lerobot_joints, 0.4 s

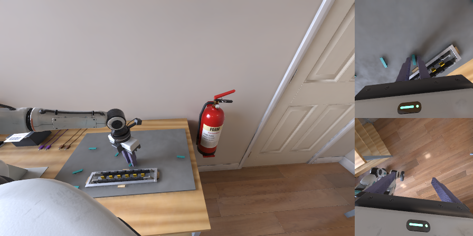R joints -10 109 28 117 -65 97 -145, 341 -377 294, 0 0 -100, 0 -100 0, 128. L joints 62 87 -84 117 78 -71 34, 333 418 27, 0 0 -100, 4 -100 0, 24. Torso joints 337. Base. Head 31 37. Camera 144 45 560, 68 42 -60, 52 -85 0
{"right_j1.pos": -9.6, "right_j2.pos": 109.2, "right_j3.pos": 28.4, "right_j4.pos": 116.6, "right_j5.pos": -64.8, "right_j6.pos": 96.9, "right_j7.pos": -145.4, "right_grip.pos": 100, "left_j1.pos": 62.2, "left_j2.pos": 87.1, "left_j3.pos": -84.3, "left_j4.pos": 117.0, "left_j5.pos": 78.3, "left_j6.pos": -71.1, "left_j7.pos": 33.9, "left_grip.pos": 19, "t1.pos": 337.1, "forward.pos": 0.0, "left.pos": 0.0, "turn_left.pos": 0.0, "pan.pos": 31.4, "tilt.pos": 37.1}

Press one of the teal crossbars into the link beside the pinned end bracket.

{"right_j1.pos": -9.6, "right_j2.pos": 109.2, "right_j3.pos": 28.4, "right_j4.pos": 116.6, "right_j5.pos": -64.8, "right_j6.pos": 96.9, "right_j7.pos": -145.4, "right_grip.pos": 100, "left_j1.pos": 62.3, "left_j2.pos": 87.2, "left_j3.pos": -84.2, "left_j4.pos": 117.1, "left_j5.pos": 78.4, "left_j6.pos": -71.2, "left_j7.pos": 34.0, "left_grip.pos": 0, "t1.pos": 337.1, "forward.pos": -0.1, "left.pos": 0.0, "turn_left.pos": 0.0, "pan.pos": 31.4, "tilt.pos": 37.1}
